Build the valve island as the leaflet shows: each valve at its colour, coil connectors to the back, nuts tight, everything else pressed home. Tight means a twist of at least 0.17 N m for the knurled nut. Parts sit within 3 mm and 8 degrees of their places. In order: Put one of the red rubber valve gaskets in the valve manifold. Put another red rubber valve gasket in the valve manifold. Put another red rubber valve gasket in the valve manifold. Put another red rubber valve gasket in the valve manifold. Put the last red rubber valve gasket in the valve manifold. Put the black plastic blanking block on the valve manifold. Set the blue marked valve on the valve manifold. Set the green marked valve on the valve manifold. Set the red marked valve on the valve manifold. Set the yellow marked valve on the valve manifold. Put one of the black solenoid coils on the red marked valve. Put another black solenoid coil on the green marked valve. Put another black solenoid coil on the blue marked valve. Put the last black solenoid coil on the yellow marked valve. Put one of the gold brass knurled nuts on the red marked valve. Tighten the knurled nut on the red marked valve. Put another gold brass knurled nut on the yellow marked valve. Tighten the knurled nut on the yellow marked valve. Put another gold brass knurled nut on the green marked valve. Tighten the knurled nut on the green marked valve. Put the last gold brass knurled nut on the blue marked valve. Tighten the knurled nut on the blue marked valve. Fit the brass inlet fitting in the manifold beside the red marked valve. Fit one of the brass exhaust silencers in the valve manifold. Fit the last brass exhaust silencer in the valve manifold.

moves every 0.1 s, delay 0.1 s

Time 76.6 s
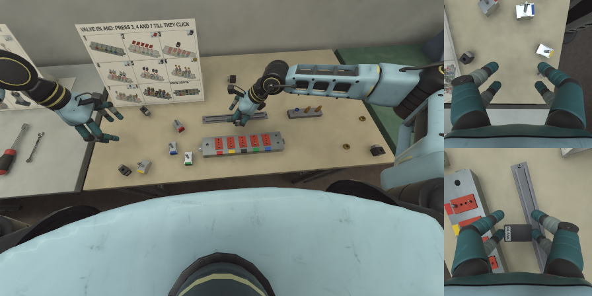C567 R515624336458590508516498599042t519471631i519529631m481531631r481469631e603553297 L414603313522597502508500400061t519538631i519462631m481462631r481539631e373549240

R511495445498482500500r500512498
R508503460499486500500
R505509476m500488498
R503509488r500513498
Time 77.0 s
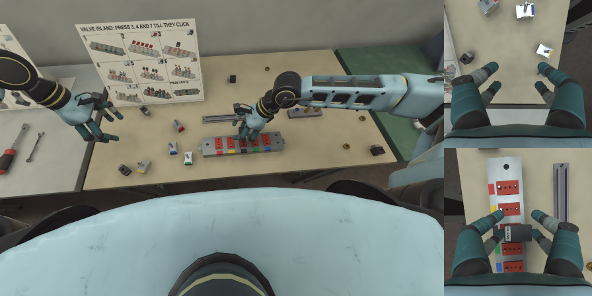C567 R518621318457590499496499600042t519471631i519529631m481531631r481469631e610553291 L414602313522598502508500400061t519538631i519462631m481462631r481539631e373549241

R501507495
Rm500487498
Rr500513498
hold
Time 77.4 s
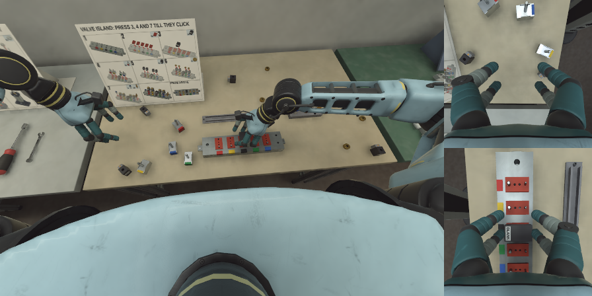C567 R519624315457590497492500600042t519471631i519529631m481531631r481470631e611554290 L414602313522598502508500400061t519538631i519462631m481462631r481539631e373549241

Rm500486497r500514497
hold
Rm500485497r500515497
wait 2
R501500499
R501502498m500484496r500516496
R501504498
R501506498
R500507499m500483496
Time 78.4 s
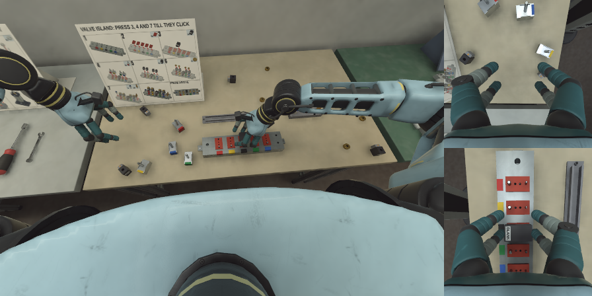C567 R519625315457590497492500600042t519471631i519529631m481531631r481470631e611554290 L414602313522598502508500400061t519538631i519462631m481462631r481539631e373549241

R500507499r500517496
R500507499
R501507499
R501507499m500482496r500518496
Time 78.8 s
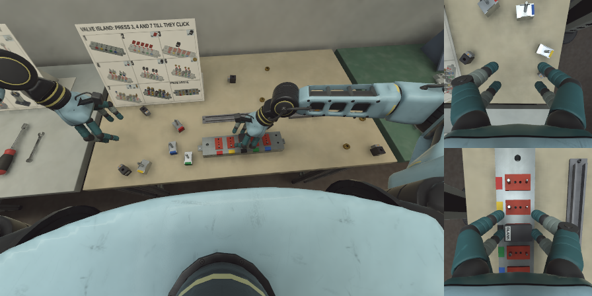C567 R519627315458590497492500600042t519471631i519529631m481530631r481470631e610555290 L414602313522598502508500400061t519538631i519462631m481462631r481539631e373549241

R501506499
R501505499
Rm500481495
hold
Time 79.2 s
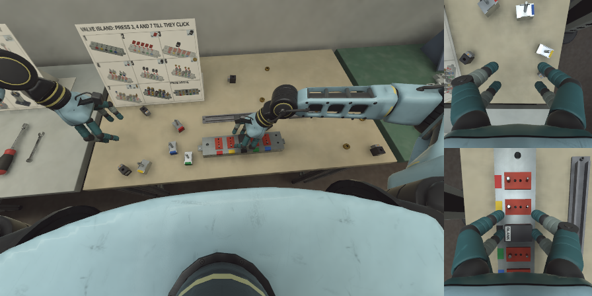C567 R519629315457590497492500600042t519471631i519529631m481531631r481470631e610555290 L414602313522598502508500400061t519538631i519462631m481462631r481539631e373549241

Rr500519495
hold
Rm500480495
hold
R501501499t500487500i500513500m500493498r500506498
R501499499m500495499r500504499
R501498499m500497499r500502499
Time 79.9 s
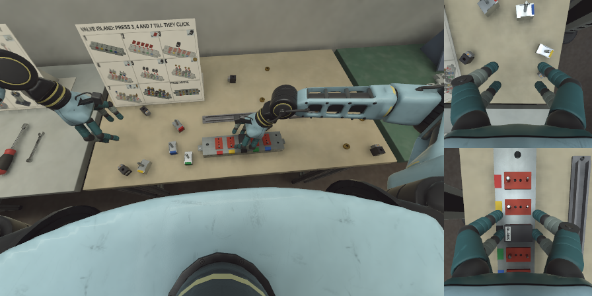C567 R519629315458591497492500600053t519465631i519534631m481531631r481470631e610556290 L414603313522598502508500400061t519538631i519462631m481462631r481539631e373549241

Rm500498500r500500499
Rt500499500m500500499r500498500
Rm500502500r500497500
Rm500503500r500495501
Rm500504500r500493500
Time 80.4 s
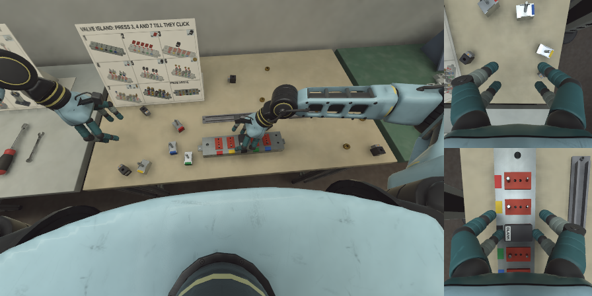C567 R519628315458590497492500600067t519458631i519541631m481533631r481467630e610555290 L414602313522598502508500400061t519538631i519462631m481462631r481539631e373549241

Rm500506500r500493500
R500495499t500502500i500498500r500496500
R499487499
R487480498500499500500
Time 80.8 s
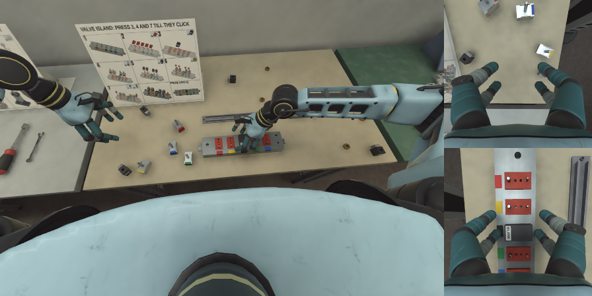C567 R519628315458590497492500600067t519459631i519541631m481538631r481461631e610555290 L414602313522598502508500400061t519538631i519462631m481462631r481539631e373549241

R467478497500497500500e476493524
R445481495500495500500e459494538
R429486494500494500500e441496546
R421490493500494500500
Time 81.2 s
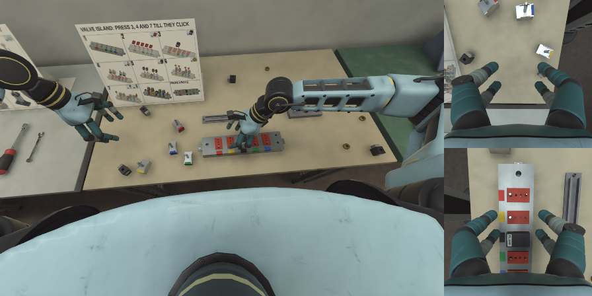C567 R508622314458591495489500599064t519460631i519540631m481539631r481460631e600553300 L414602313522598502508500400061t519538631i519462631m481462631r481539631e373549241

R418492492500494500500
R417493491500494501500
R417493491500494501500
R417493491500494502500
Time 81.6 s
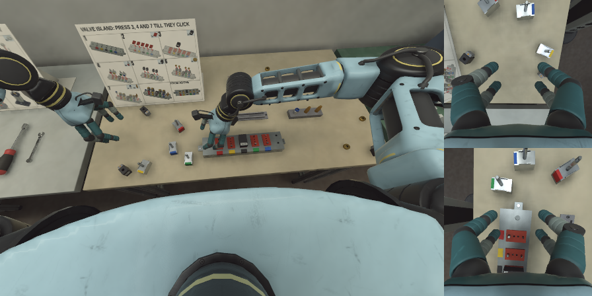C567 R483620312459591492482501598064t519460631i519540631m481539631r481460631e577554311 L414603313522598502508500400061t519538631i519462631m481462631r481539631e373549240

R419494492501494501500
R426497492501494501500
R437501493501495501500
R455506495
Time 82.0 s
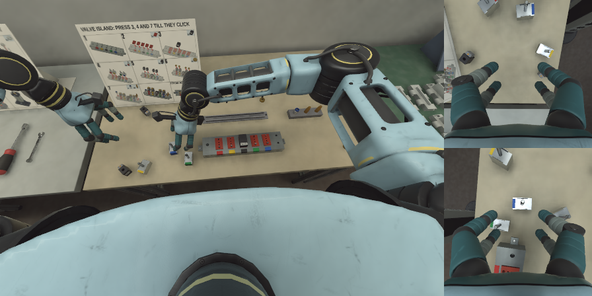C567 R461618311460591489476501597064t519460631i519540631m481539631r481460631e559556313 L414603313522598502508500400061t519538631i519462631m481462631r481539631e373549240

R474510497
R489511498
hold
hold
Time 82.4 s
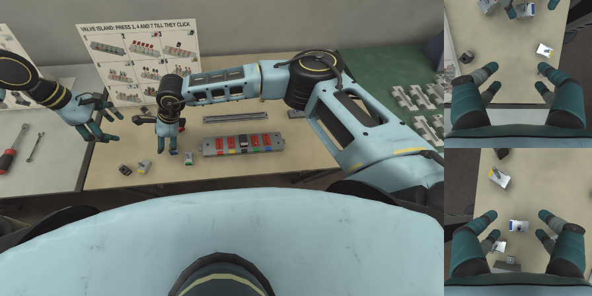C567 R449621310460591488474501596064t519460631i519540631m481539631r481460631e547559312 L414603313522598502508500400061t519538631i519462631m481462631r481539631e373549241

hold
hold
hold
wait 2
R500504499500503501500
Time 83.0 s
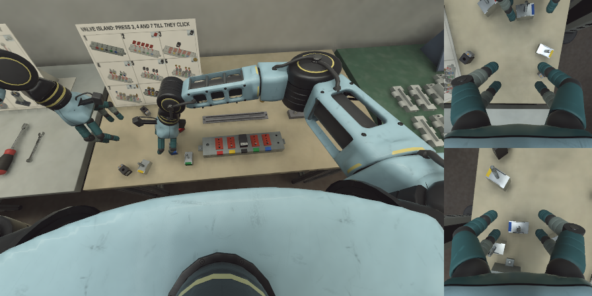C567 R449622310459591489474500596064t519460631i519540631m481539631r481460631e547559312 L414603313522598502508500400061t519538631i519462631m481462631r481539631e373549241

R499510500500506501500
R498521500500507501500
R499529500500506500500
R500532499
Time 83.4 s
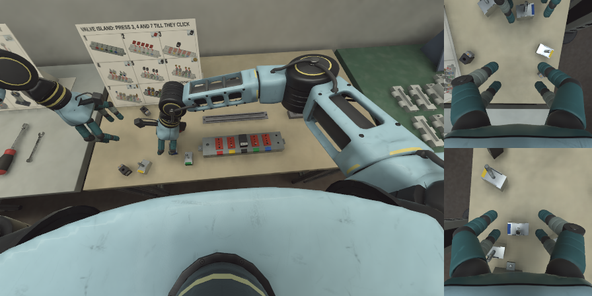C567 R448626310458590491479500598064t519460631i519540631m481539631r481460631e547560311 L414603313522598502508500400061t519538631i519462631m481462631r481539631e373549241

R501529499
R501523499
R501515499
R501509499
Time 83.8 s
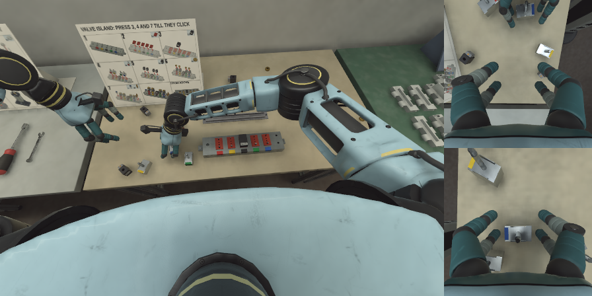C567 R448635310458590491481501598064t519460631i519540631m481539631r481460631e545565310 L414603313522598502508500400061t519538631i519462631m481462631r481539631e373549241

hold
hold
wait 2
Rt500512500i500488500m500489500r500512500
Rt500503500i500495500m500495500r500505500
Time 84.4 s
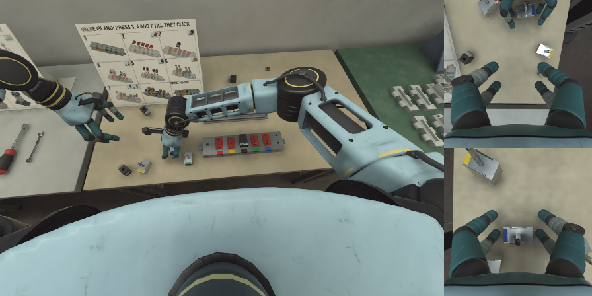C567 R448636310458590492481500598064t519460631i519540631m481539631r481460631e545566310 L414603313522598502508500400061t519538631i519462631m481462631r481539631e373549241

Rt500503500i500496500m500496500r500504500
Rt500505500i500495500m500495500r500505500
Rt500505500
Rt500505500i500495500r500505500
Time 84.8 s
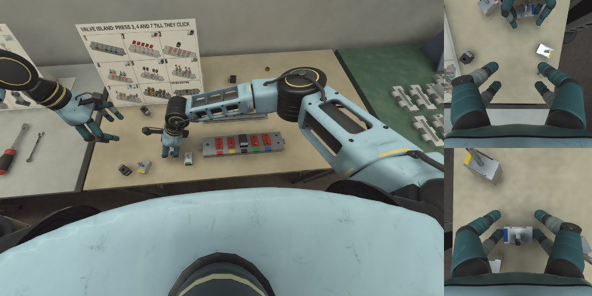C567 R448636310458590492481500598048t519468631i519532631m481532631r481468631e545566310 L414603313522598502508500400061t519538631i519462631m481462631r481539631e373549241

Rt500501500
Rt500504499i500493499m500492499r500508499
Rt500507498i500489497m500486497r500514497
hold
